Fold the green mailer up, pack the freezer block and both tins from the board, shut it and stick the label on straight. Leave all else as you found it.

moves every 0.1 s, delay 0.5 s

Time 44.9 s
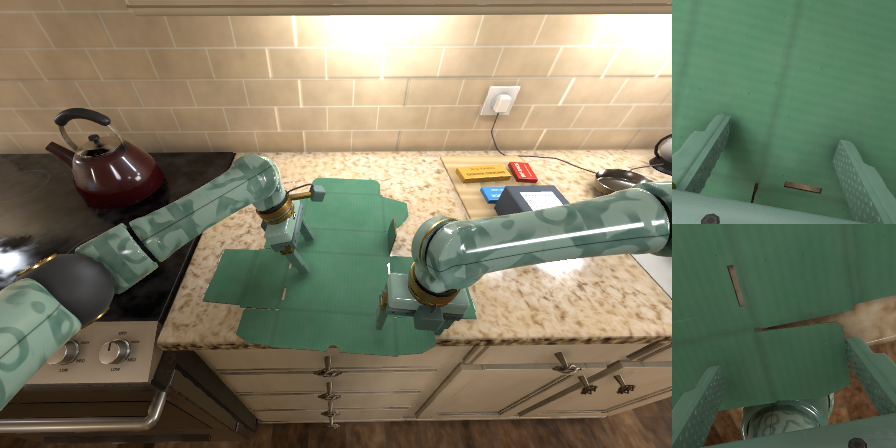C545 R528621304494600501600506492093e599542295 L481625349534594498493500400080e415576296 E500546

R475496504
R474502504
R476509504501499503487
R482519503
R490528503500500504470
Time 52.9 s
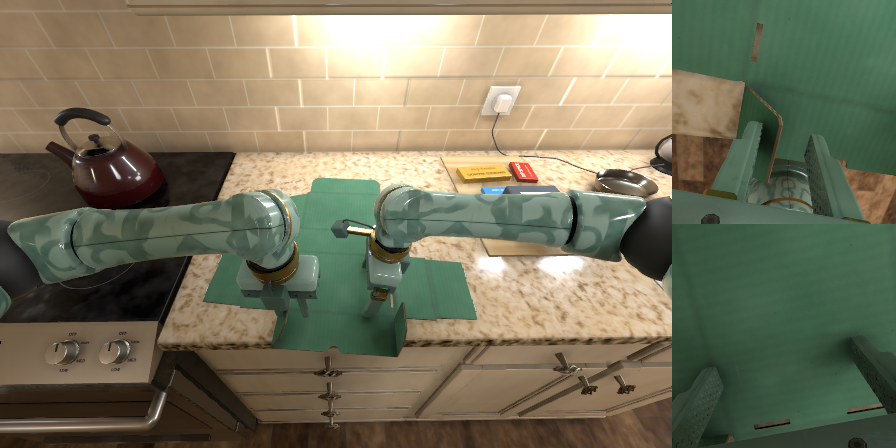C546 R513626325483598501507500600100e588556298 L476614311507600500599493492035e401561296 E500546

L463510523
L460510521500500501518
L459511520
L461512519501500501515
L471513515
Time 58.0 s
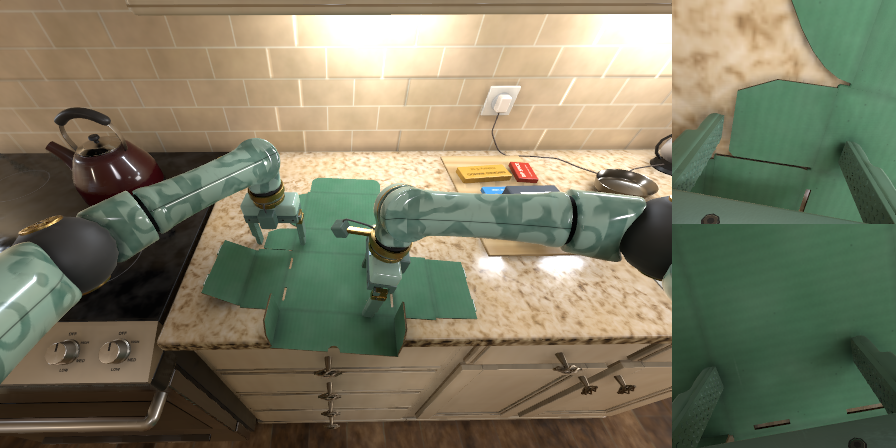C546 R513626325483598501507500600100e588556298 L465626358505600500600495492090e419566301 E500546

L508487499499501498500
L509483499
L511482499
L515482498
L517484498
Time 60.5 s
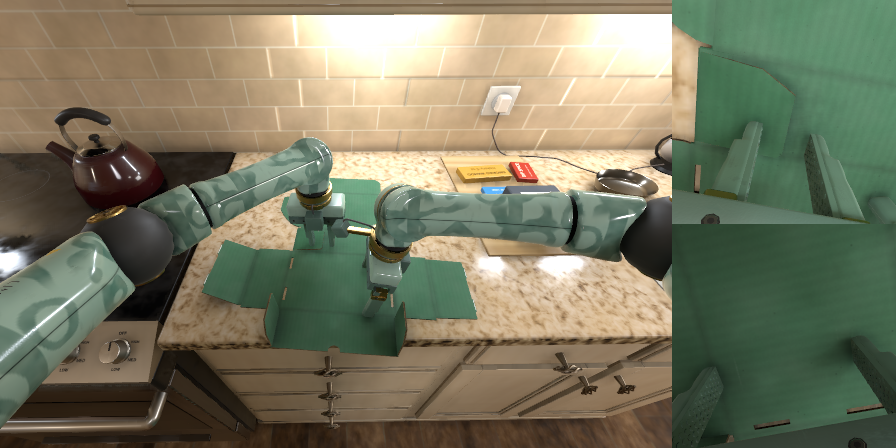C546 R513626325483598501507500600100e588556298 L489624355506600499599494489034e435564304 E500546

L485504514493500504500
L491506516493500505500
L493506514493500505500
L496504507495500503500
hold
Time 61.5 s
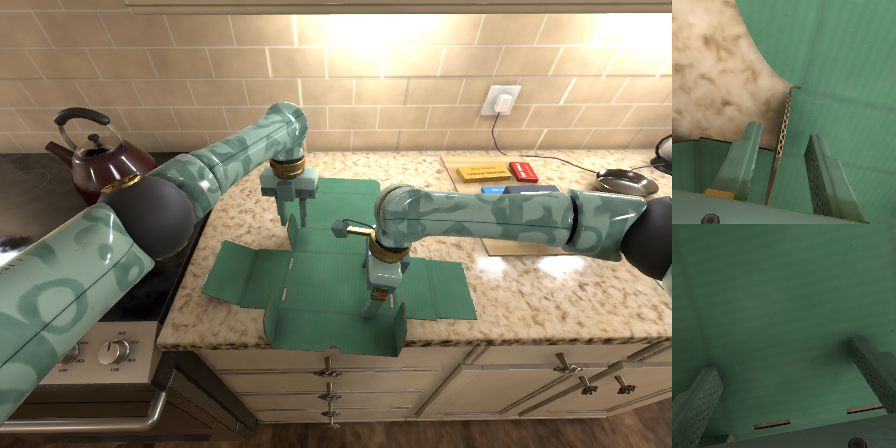C546 R513626325482598501507500600100e588556298 L473617363499599484600499490034e447554305 E500546

hold
hold
hold
hold
hold
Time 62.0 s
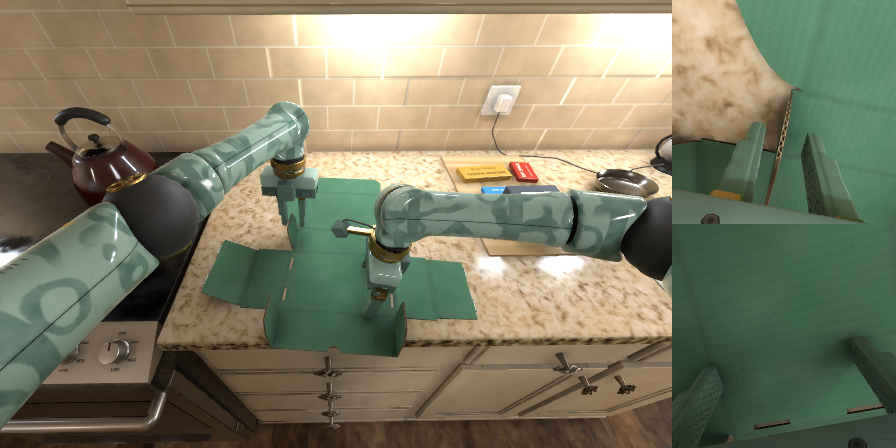C546 R513626325483598501507500600100e588556298 L473616364498599485600500490016e447554305 E500546

L499499499504501500504
L499497497510501499500
L498496494513501498500
L498496492514501498500
L499495490514501499500
L499494487512501499500
L499494484509501499500
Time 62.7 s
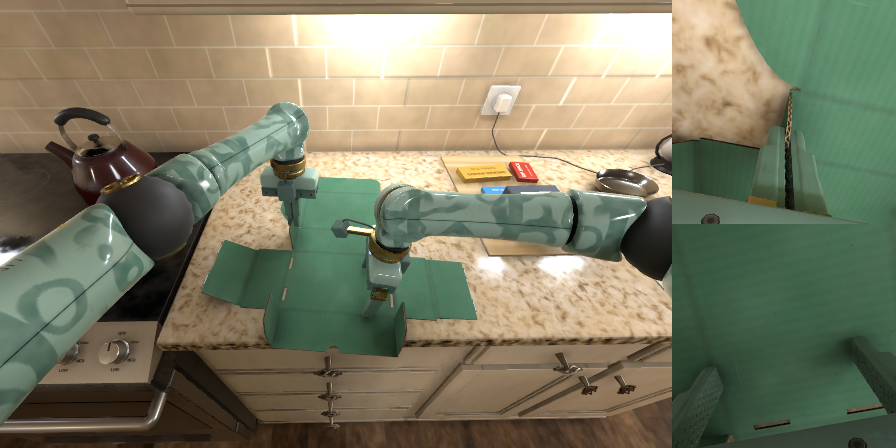C546 R513626325482598501507500600100e588556298 L473616363498599490600501490002e436557305 E500546

L500494480504501499504
L500494478501501499500
L500497477499502499504
L500500476
L500504476
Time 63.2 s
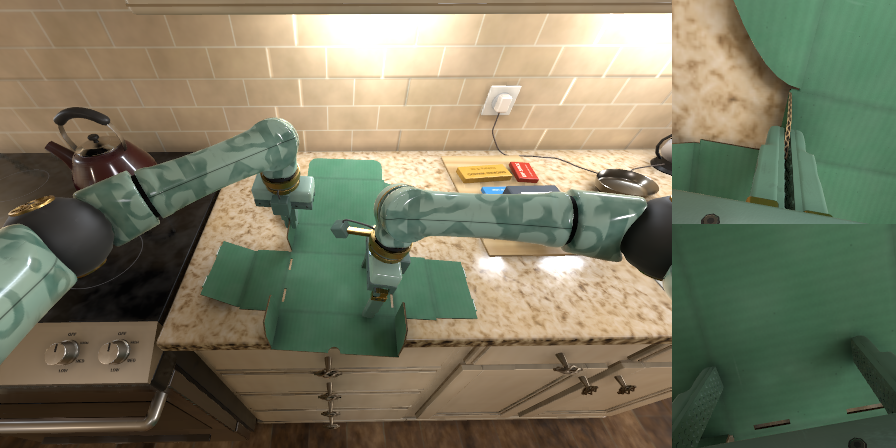C546 R513626325483598500505501600100e588556298 L472612358501598520600501491003e416561301 E500546

L500507476
L500511478
L500514481
L501517486
L501520491
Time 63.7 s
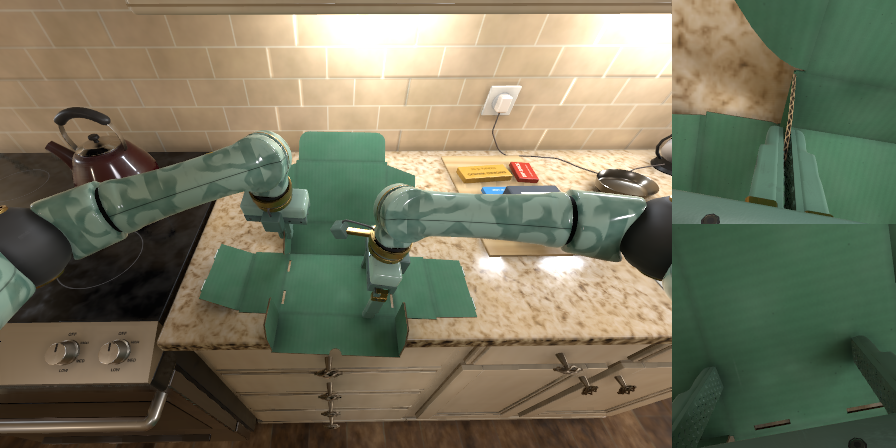C546 R513626325482598500505500600100e588556298 L471611348502597523600500491004e407561299 E500546

L501523496
L501524500
L501522502
L501521502
L501517502
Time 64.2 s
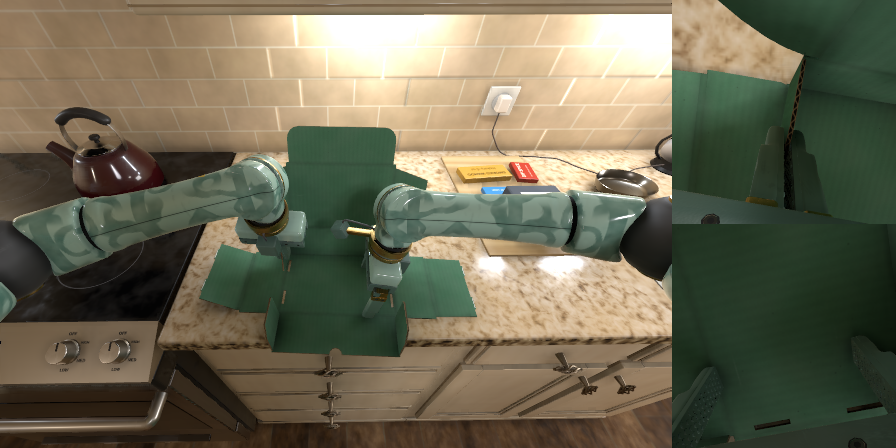C545 R513626325482598501506500600100e588557299 L470616339502597523600501490003e404564297 E500546

L501516502
hold
hold
R500497500 L501511502
R500485497502500499503 L501512502
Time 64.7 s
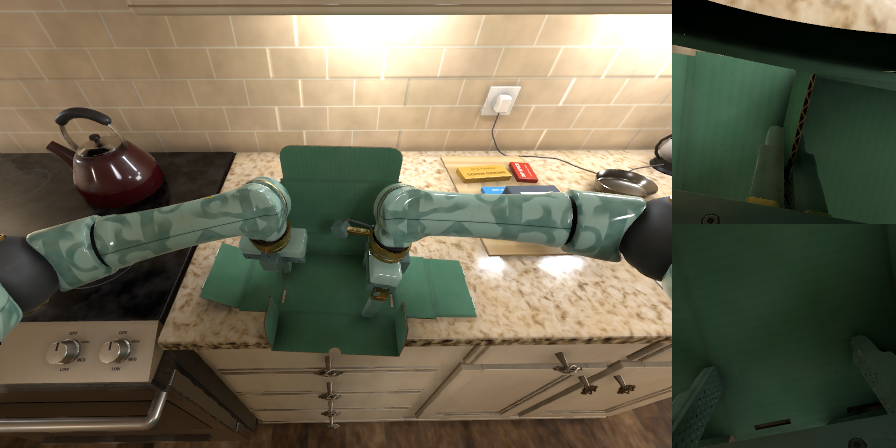C545 R513626325482598501507500600100e588556298 L470624338501598522600501490003e405568295 E500546

R500480489507500497500 L500513502
R500485479512501495503
R500492470516501492500
R501496465518502490503
R505497465518502491500
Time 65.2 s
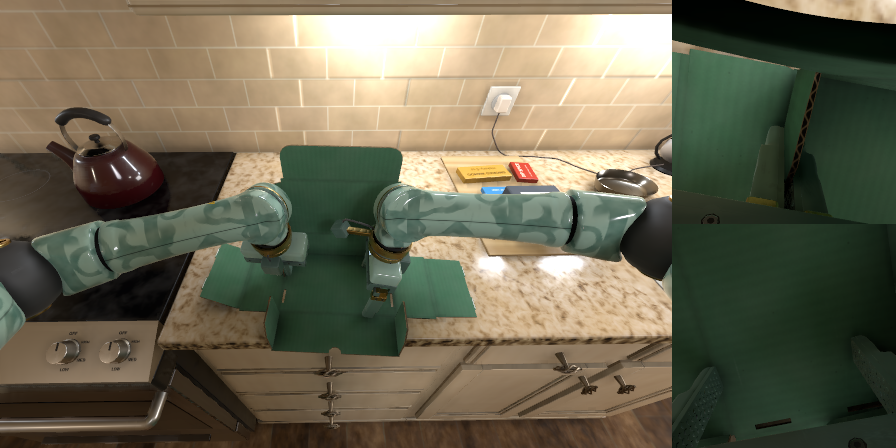C545 R513625325483599501507500600100e589554299 L470625338502598522600501490003e405569295 E500546

R511497470516501492500
R525499482510501495500
R536500492
R527501498500500499500
hold
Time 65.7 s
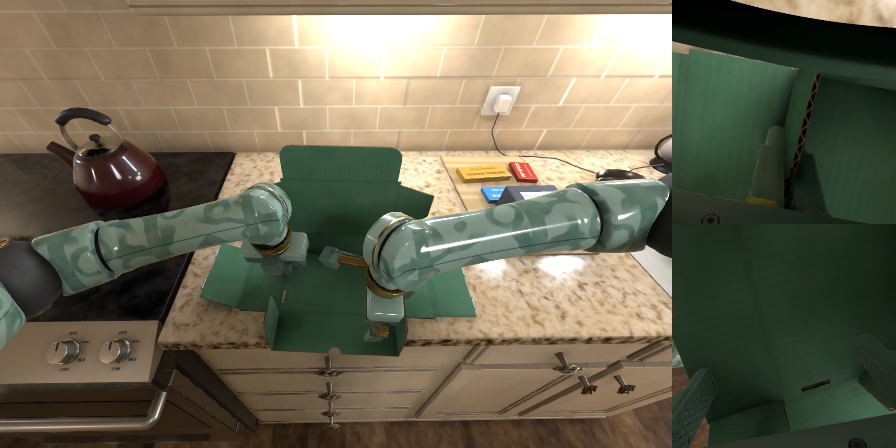C545 R513618309496596529507471596109e584547302 L470625338502598522600500490003e405569295 E500546

hold
hold
hold
hold
R500501503
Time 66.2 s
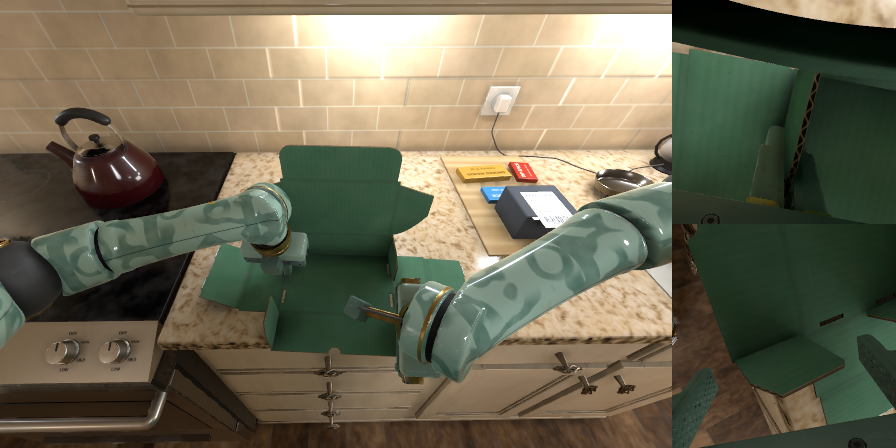C545 R525617301501591541506459591109e590546299 L470625338502598522600501490003e404569295 E500546

R501502505
hold
hold
hold
R500508507503500500500
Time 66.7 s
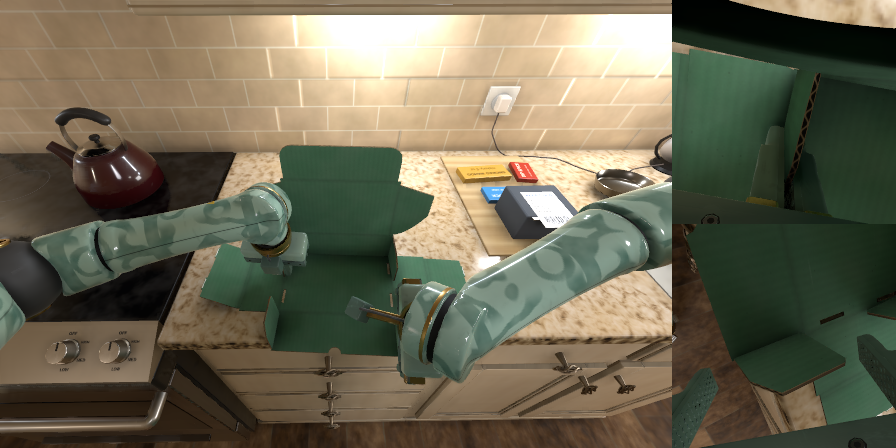C545 R525617301502591541505459591109e590546299 L470625338502598522600500490003e405569295 E500546

R500516512506500499500 L501514502
R500519512506500499500
R500517511506500500500
R501504508
R501489506
R500481506
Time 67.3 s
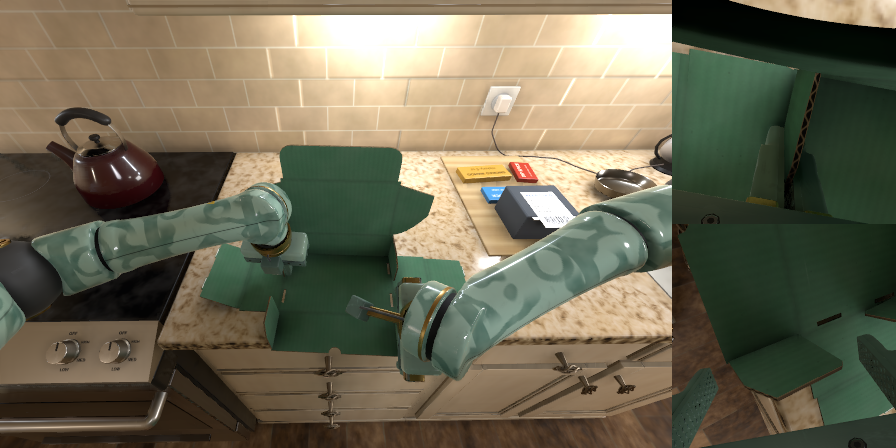C545 R525620304502590544505456590109e590549299 L470625338502598522600501490003e405569295 E500546

R500478509
R500477515498501500500
R501478520496501501500 L500514501
R501482525491501501500
R501488528487500501500
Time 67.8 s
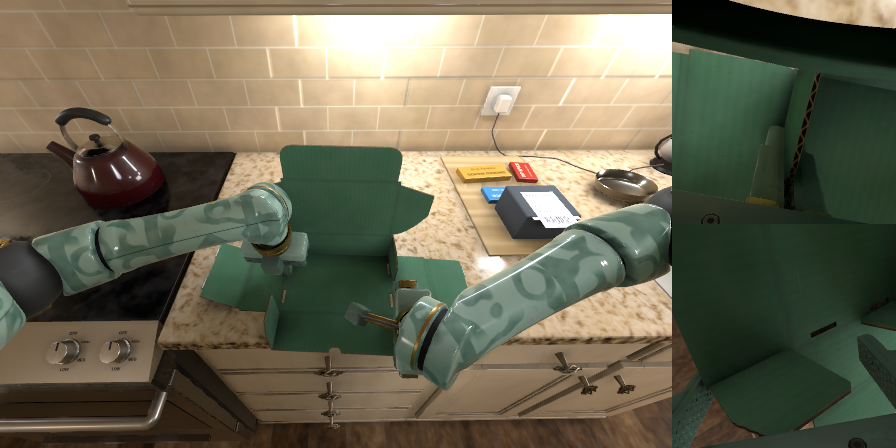C545 R526621307503587550505450587109e590549299 L470625338502598522600500490003e405569295 E500546

R500494528486500501500
R500500526486501501500
R500503520487501502500
R500505513490500502500
R500505508492500501500
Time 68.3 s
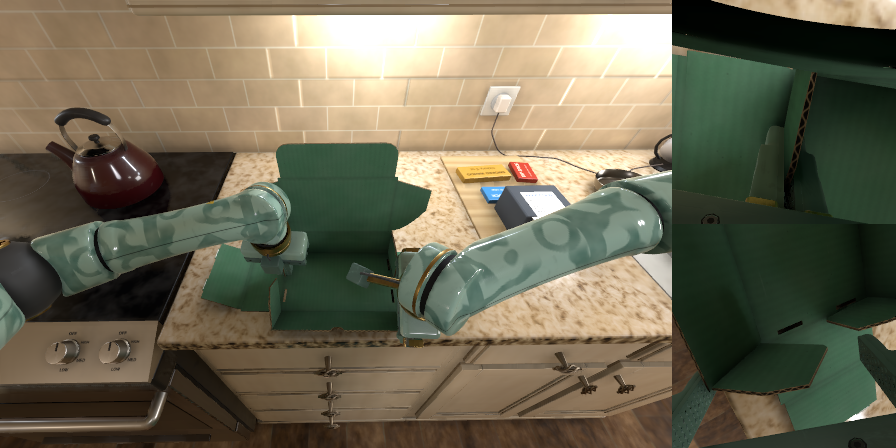C545 R526611315503592540505460592110e594540298 L470625339502598522600500491003e405569295 E500546

R500505505494500500500
R500504503497501500500
hold
hold
hold
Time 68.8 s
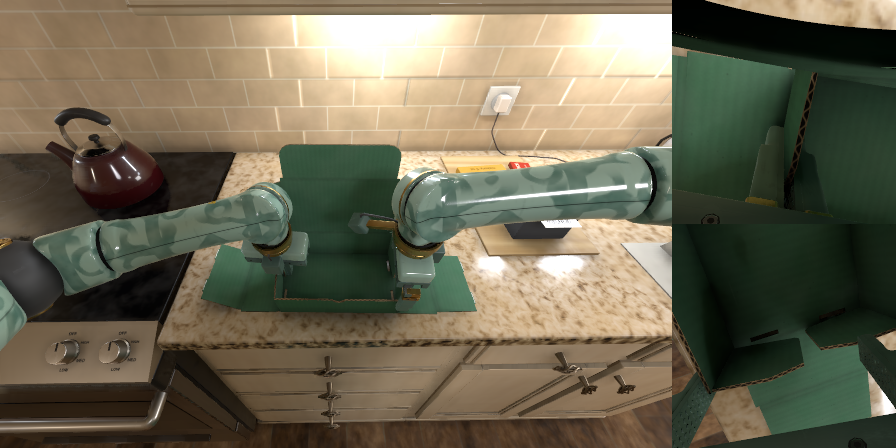C545 R526611324501599516506484598109e594540298 L470625339502598522600501491003e405569295 E500546

R499503502
R499504502
hold
hold
R500507504499500500493 L499511501499501500490
R500509506 L499508500499501500522
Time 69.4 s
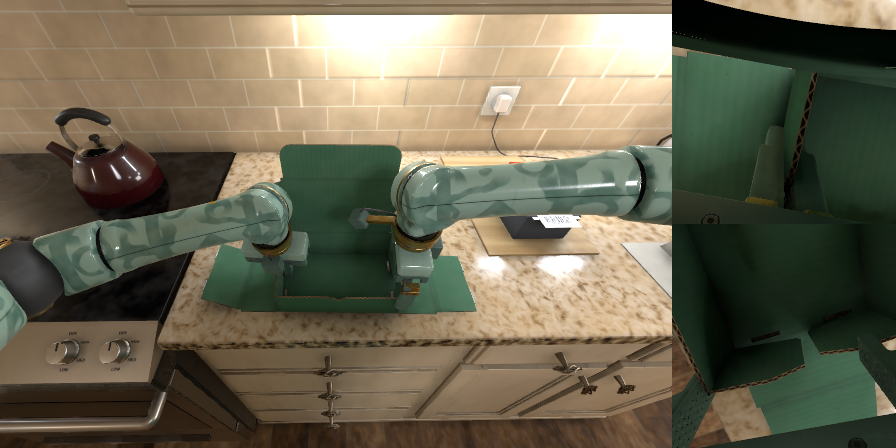C545 R526612324501599513506487599109e593540298 L470625339502598522600500491003e405569295 E500546

L499505501
L499503501
hold
R500509502 L499500501
L499486501
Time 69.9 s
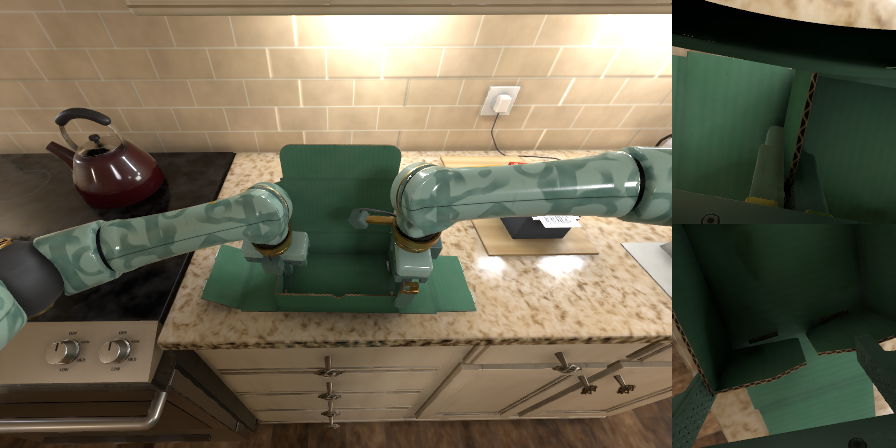C545 R526612325501599514507486599102e594541298 L470625339501598522600501491014e405569295 E500546

L500471501499500500504
L500464499
L499464498
L493468496498500500500
L485474493495499499500
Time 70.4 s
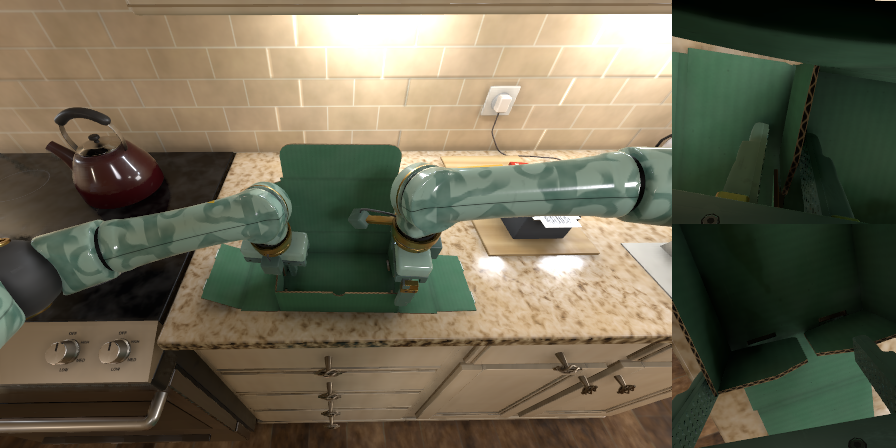C546 R527612325501599515507485599103e594540298 L470622338502598521599500490025e404567295 E500546

L474482488492497498500e478488490
L466487484489497497496e471491484
L461490482488497497500e469491480
L463492483488497497500
L478495489492498498500
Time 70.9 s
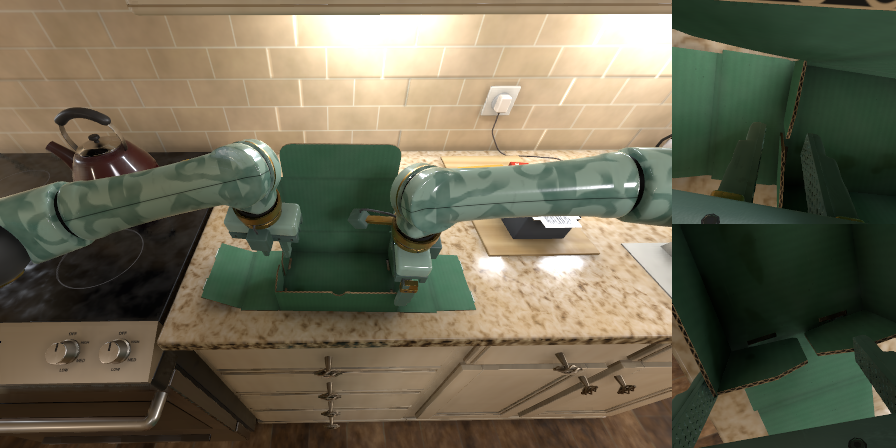C545 R526613325501599515507485599103e594541298 L467604335503598518600499490029e399555297 E500546

L493499497
hold
L500501502
hold
hold
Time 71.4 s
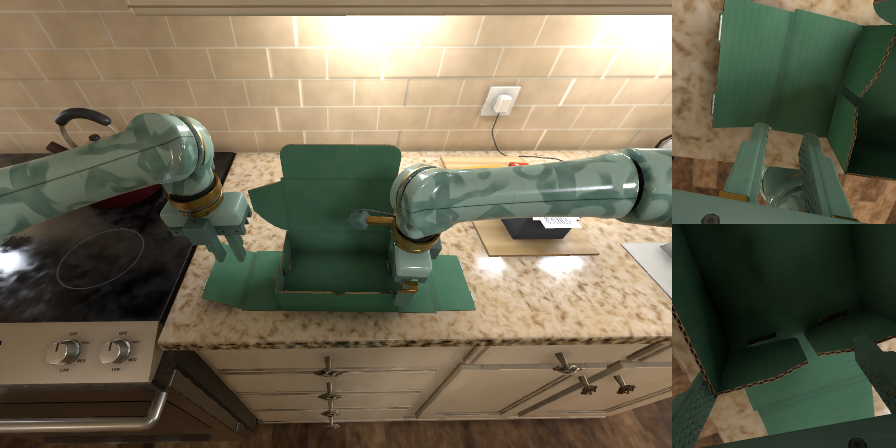C545 R527613325501599515507485599103e594541298 L450599326508600501600492496025e385551288 E500546

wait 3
L500501503
hold
L500501502
hold
hold
R500509501 L487510510504499499500
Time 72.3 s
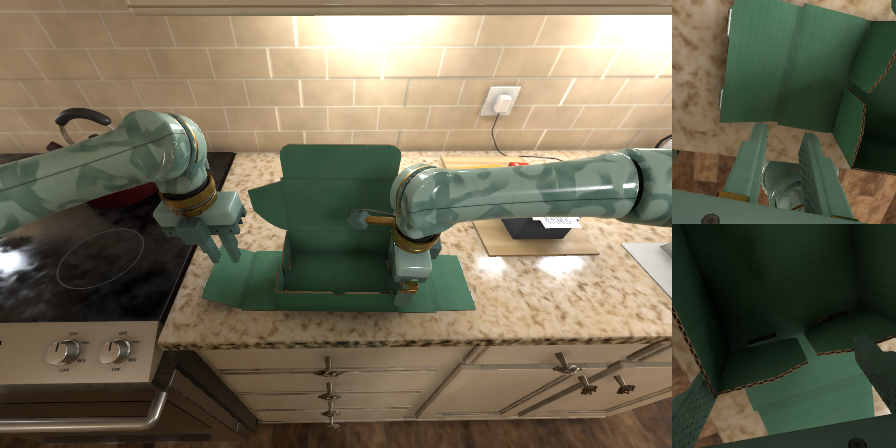C545 R526613325501599515507485599103e594541298 L449599326507600500600493497025e385551288 E500546

R500510501 L475520519508498498495
L470523521510498497500
L470523522511498497496
L470523522511498497500
L472524521511499497495
L480529519513499498500
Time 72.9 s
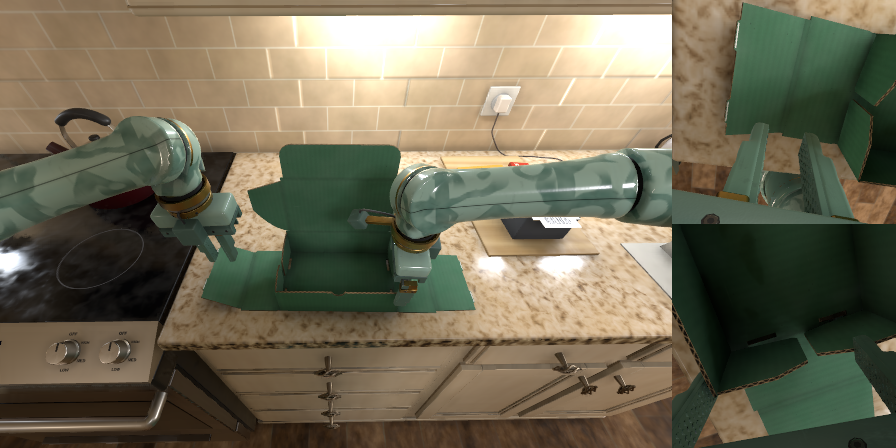C545 R526613325501599515507485599103e593541298 L444603331509599506600492498020e382555284 E500546

L490532516513498498496
L500524512510498499500
L508513507507499500495
L514500503
L517490502
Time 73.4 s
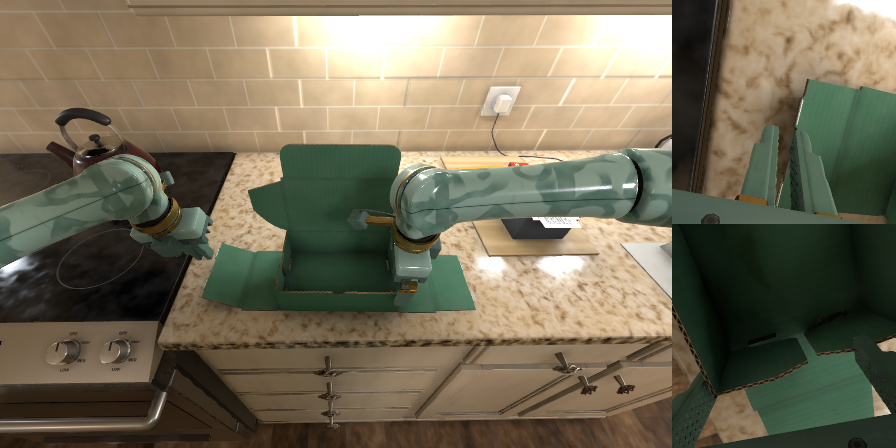C545 R527613325501599515507485599103e594541298 L429619342513595529599487498003e375562272 E500546

L520487502
L525490501
L529495501
L528495501
L527493501
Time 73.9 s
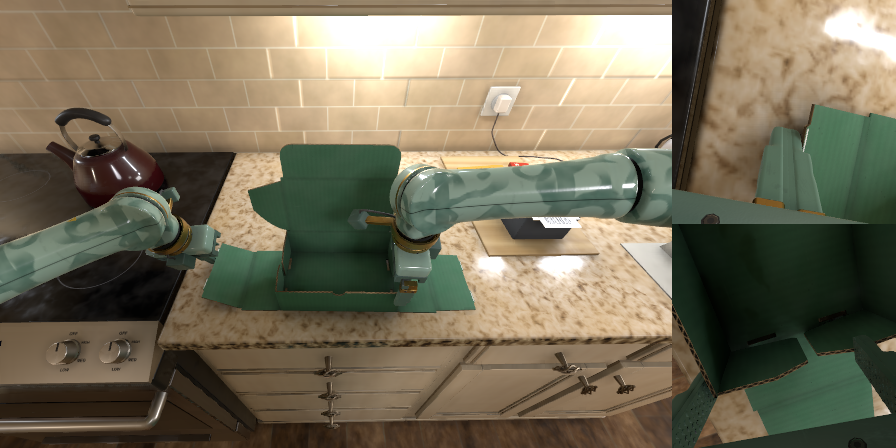C545 R527613326501599515507484599103e594541298 L433621344513592538599487498000e376566272 E500546

L524489501
R501510500 L524485502500500502500
L525484502500500503500
L525485502500500504500
L525487501500500506500
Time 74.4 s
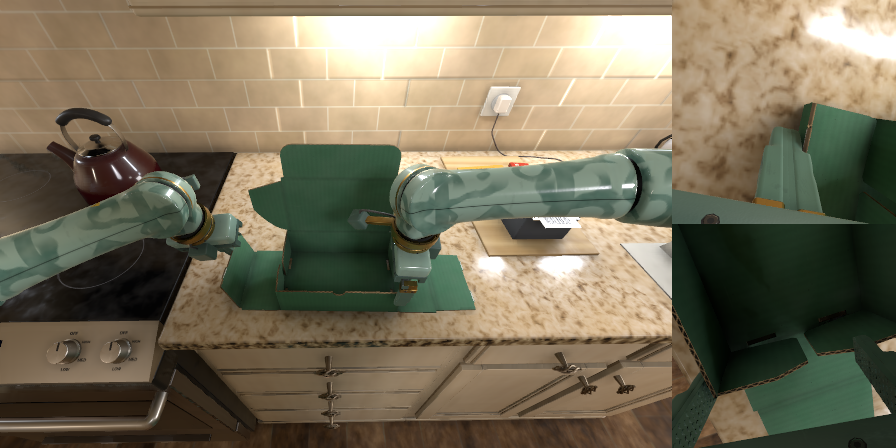C545 R526613326501599516507484599103e594541298 L446614344513592538599486498000e382567279 E500546

L526490501500500508500
L526494501500500508500
L526497502500500507500
L523500502500500506500
L513501501500500504500
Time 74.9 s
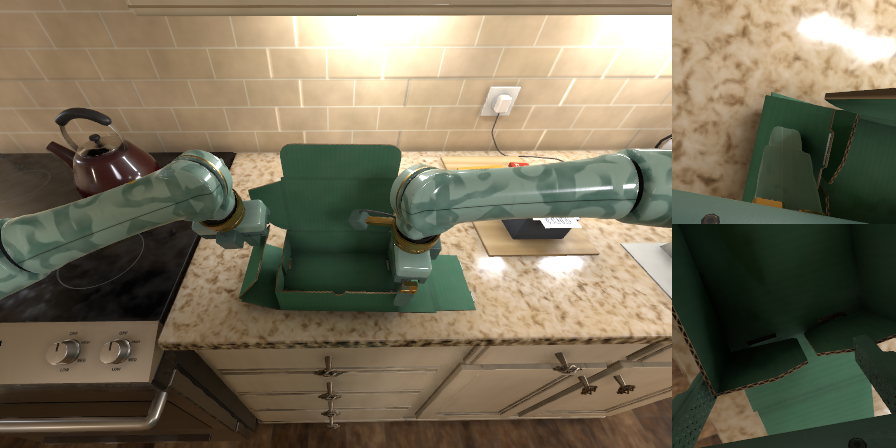C545 R527613325501599516507484598103e594541298 L459606344507592538600493499000e392564290 E500546

L503501501499500501532
L498501501
L498501502500500498540
L500503501500501492535
L501505501499500486500
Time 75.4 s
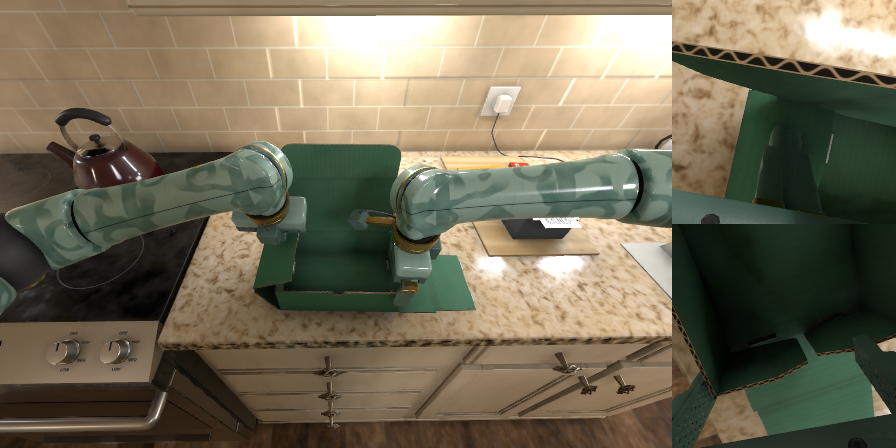C545 R526613325500599516507484598103e594541298 L471604343495592538600506499000e406560298 E500546

L502506501499500482500
L503506502500500483500
L504504502500500488500
L506501502500500494492
L507500502500500496500
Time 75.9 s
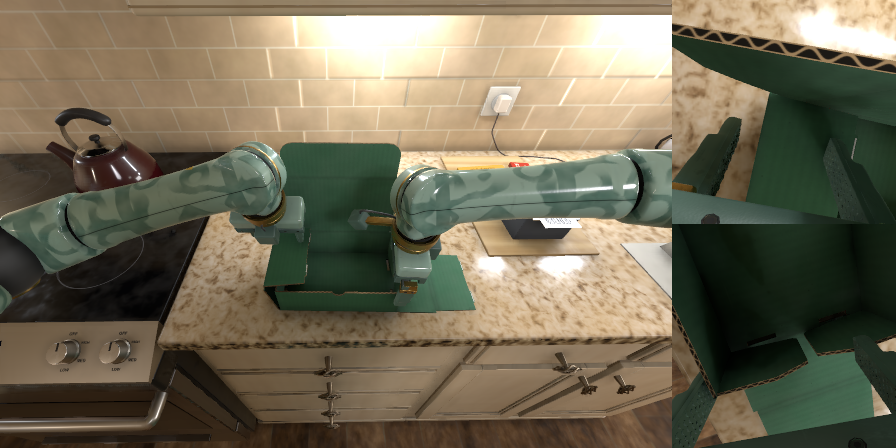C545 R526613325501599516507484598103e594541298 L470605343510592537600490499064e401563295 E500546

L507501501500500497492
L509502501
L513502501
L510502501
R501510500
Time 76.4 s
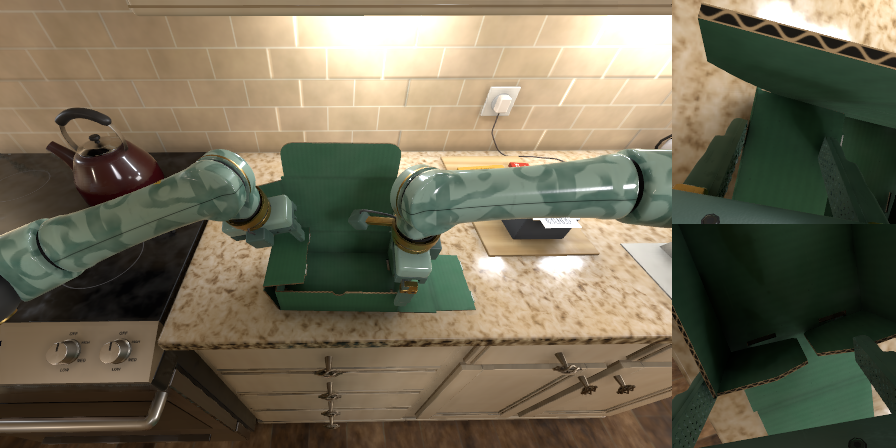C545 R526613325501599516507484598103e594541298 L473606343525589537597474499057e396568290 E500546

hold
hold
L503508501499500506500
L502512501499500512500
L501516501499500514500
